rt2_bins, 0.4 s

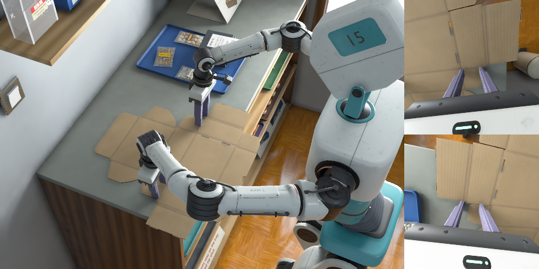R 578 -92 865, 0 10 -100, -6 99 10, 46. L 563 236 868, 2 -9 -100, -5 99 -9, 46. Base. Camera -15 1031 2309, 30 -56 -77, -89 -46 -1

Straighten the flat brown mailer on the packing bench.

0 131 130 136 131 128 128 163 131 133 135 128 128 128 164 128 128 128
